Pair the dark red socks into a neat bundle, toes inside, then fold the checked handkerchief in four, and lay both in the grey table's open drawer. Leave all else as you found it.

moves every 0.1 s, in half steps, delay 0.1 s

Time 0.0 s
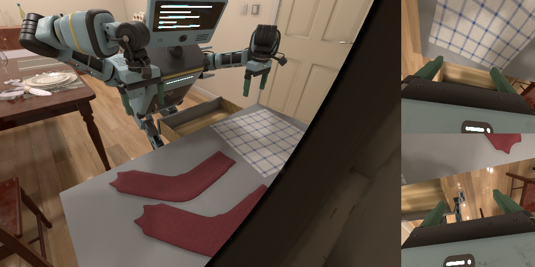C536 R460578392500600500426500433110e385528409 L564583441500600501426500433110e579561508

hold
R499492501 L500492500
R499478501e500474508 L499476501e494478503
R499462501499500499500e500452514 L499460501499500499500e491460505
R499454501e501446513 L499452501e490454504
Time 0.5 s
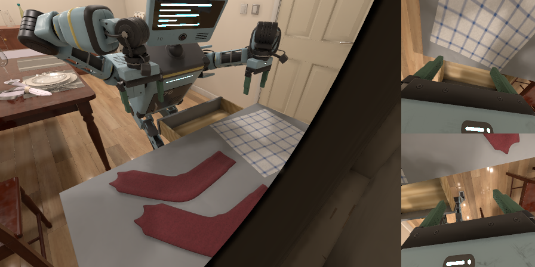C536 R460573392501600499426500433110e384522411 L564578441500600500426500433110e578556508

R500458500e504452507 L500460500e490460501
R503468497e504456504 L501470499e493464501
R503484497501500501500e504472502 L503486497501500501500e496478501
hold
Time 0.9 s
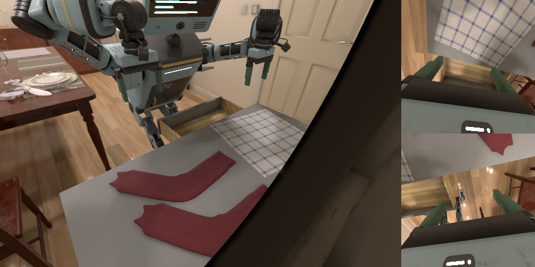C536 R460566392500600500426500433110e385513412 L564571441500600501426500433110e577549509

hold
hold
hold
hold
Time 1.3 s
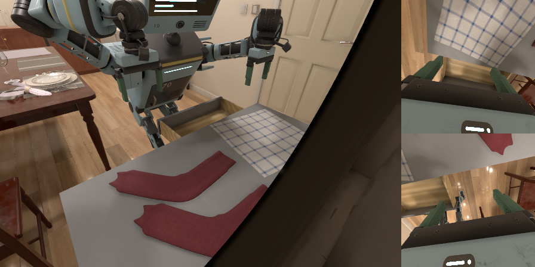C536 R460566392500600500426500433110e385514412 L564571440500600501426500433110e577549509

L500500500
R497500497499502499500
R492498494500506497500
R488496493502510496500
R483496488500512494500
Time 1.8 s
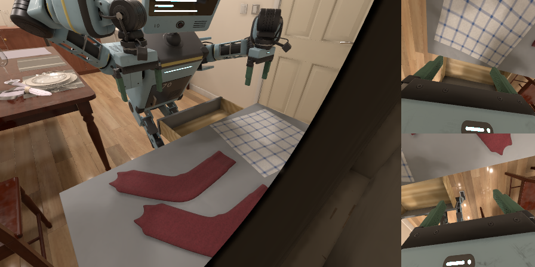C536 R459565391502600500423502436110e383515412 L564571440500600501426500433110e577549509

R479496487500516492500
R475496485500520489500
R471498484500522489500
R469498482502524487500e457524507
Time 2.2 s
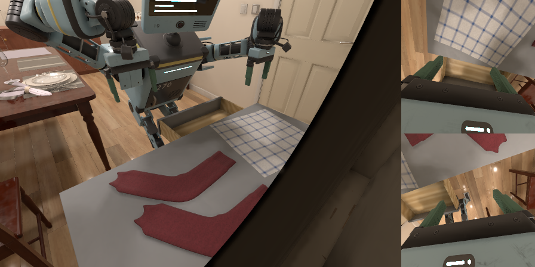C536 R454565388509600499416507446110e375519413 L564571440500600501426500433110e577549509

R469500482503526486500e456528509
R468502483506528483500e453538506
R468506483508530482500
R474510484509530480500
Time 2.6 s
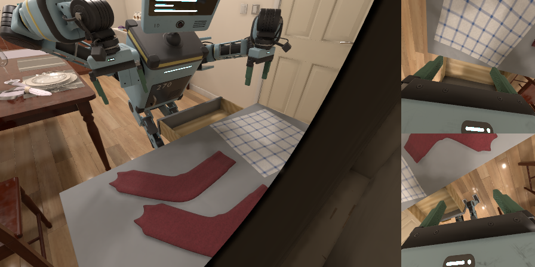C536 R446565384522597500408521468110e365528414 L564571440500600500426500433110e577549509

R478514485512530481500
R483518488513528479500
R490520490513528479500e468570495
R500522494516526479500e476570492
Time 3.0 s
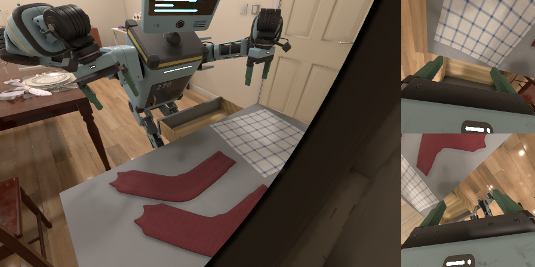C536 R442568381538592503408538491110e356543413 L564571440500600501426500433110e577549509

R510524499519524479500e485576487
R524524502521522478500e495584480
R535522505523518478500
R546518511522514479500e519580471
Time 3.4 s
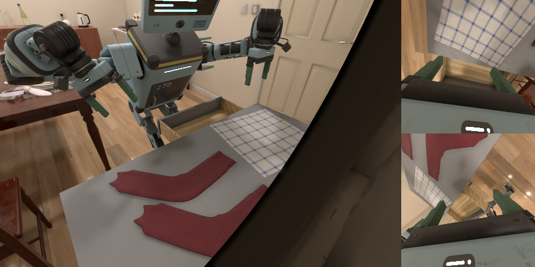C536 R445573381552585508415551511110e355560409 L564571440500600501426500433110e577549509

R553518513517508484500e531576466 Le499500501
R555522509512498489500e538566464
R556524505502490493500e548554463
R558526506496486496500e558546462
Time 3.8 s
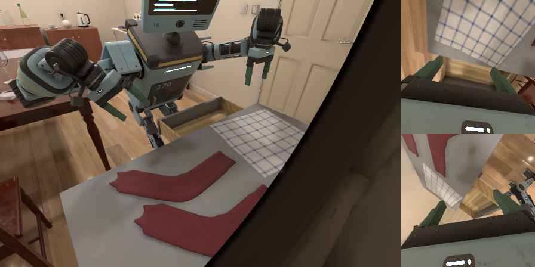C536 R458578383561577516421559519110e364575401 L564571440500600501426501433110e577549509

R563522512496484498500e559534464
R563520520498484504500e565522464
R561518530504486510500e566510465
R557518537507486513500e566500468
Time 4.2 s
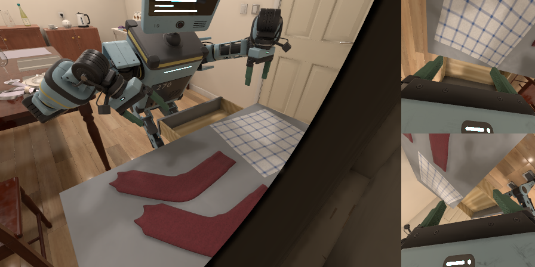C536 R472583387557579523418556509110e378580393 L564571440500600501426500433110e577549509

R553516538504488516500e569494471
R550512538501488518500e566484474
R547508538499488520500e566476477
R541506538497490520500e569472480
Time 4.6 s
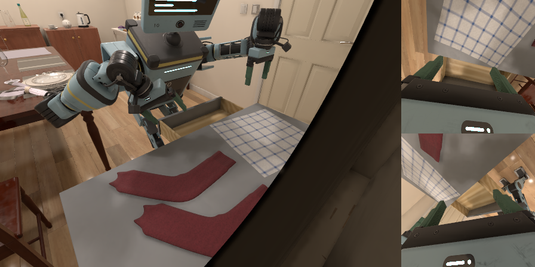C536 R483586395543585530410544502110e393577387 L564571440500600501426501433110e577549509

R537504534492492521500e564466484
R532504531489492521500e560462488
R527502526487492521500e555460492
R522502523487494521500e551456496
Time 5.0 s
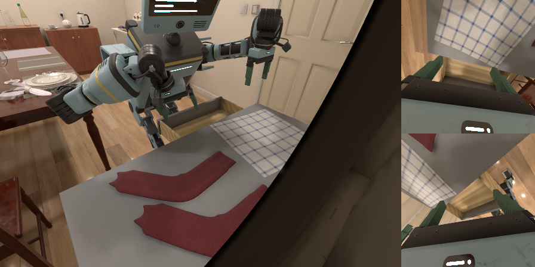C536 R490587402527593525405529494110e407569384 L564571441500600501426500433110e576549509

R518500519485496519500e545456499
R515500516484498518500e540458501
R511500512485500517500e537458504
R510498507485500514500e532462505
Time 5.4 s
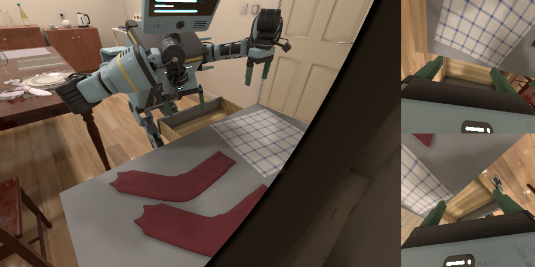C536 R494587406513598515402515490110e416560384 L564571440500600501426500433110e577549509

R507498504485500514500e528466504
R504496502486500511500e524464508
R503496500487502509500
R503496500490502510500e517476506
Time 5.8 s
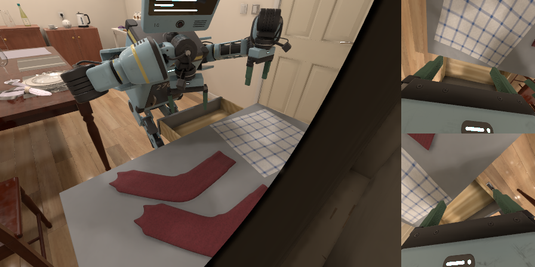C536 R495587407505600506401505489110e421553386 L564571440500600501426500433110e577549509

R503498500493500507500
R500498500493500504500
hold
hold
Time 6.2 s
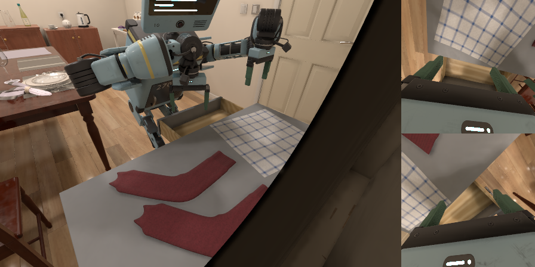C536 R495586407500600500401500490110e424550387 L564571440500600501426500433110e577549509

hold
hold
B501497500
B503493500
B506489499
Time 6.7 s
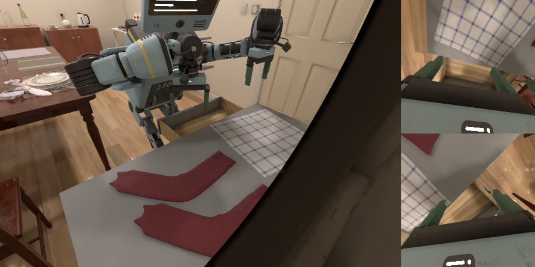C536 R495586406500600500401500489110e423550385 L563571440500600500426500433110e576549507

B508485499
B509480499
B510477499
B512474498
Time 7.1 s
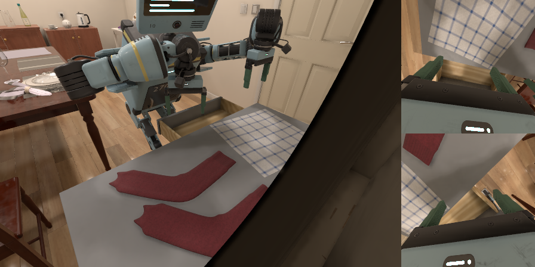C536 R490586396500600500401500490110e419550377 L559571429500600500426500433110e572549499

B514471498
R501500499 B515468498
B516466498
B516465498
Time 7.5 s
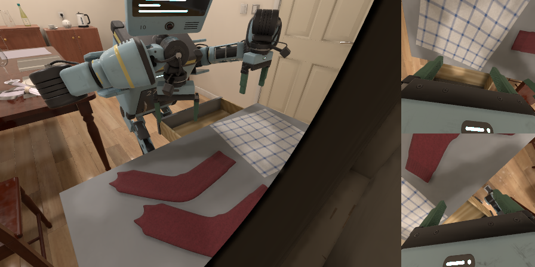C536 R483586381500600500400500491110e412550363 L552571414500600501425500434110e566549484

B517463498
B517462498
B518462498
B517463498
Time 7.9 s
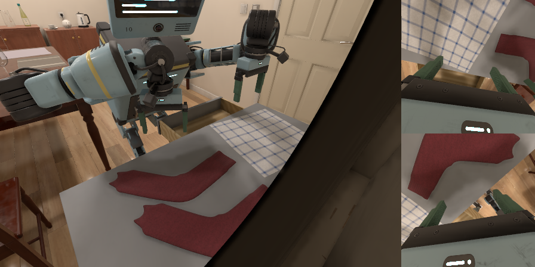C536 R476586366500600500400500491110e404550347 L545571398500600501425500434110e559549466

B517464498
B516465498
B516467498
B515469498
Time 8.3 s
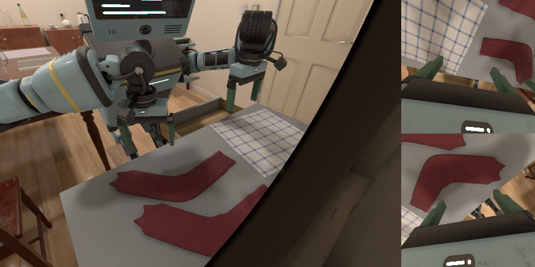C536 R468586350500600500400500492110e396550331 L537571382500600501424501434110e552549450

B513471498
B512474498
B510478499
B509481499
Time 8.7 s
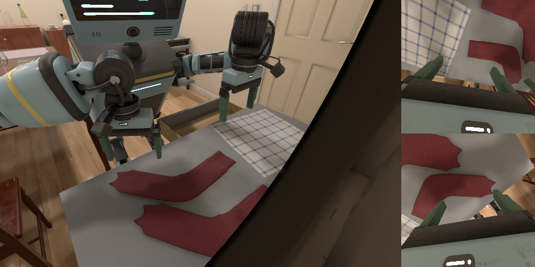C536 R462586338500600500400500492110e390550320 L532571370500600501424501435110e546549438

B507485499
B505489499
B503494500
hold
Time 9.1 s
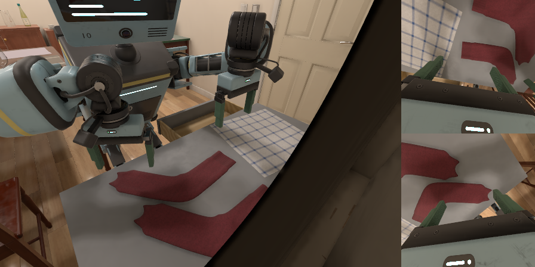C536 R460586333500600500400500492110e388550315 L529571364500600501424501435110e544549432

hold
hold
hold
hold
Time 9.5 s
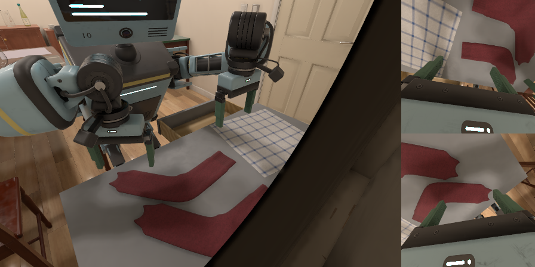C536 R460586333500600500400500492110e388550315 L529571365500600501424500435110e544549433

hold
R501502499500500500495 L501502499500500500493
R507508493500504500500 L510512488496500496500e501496504
R513516485500508500483 L521528472492502494485e503492509
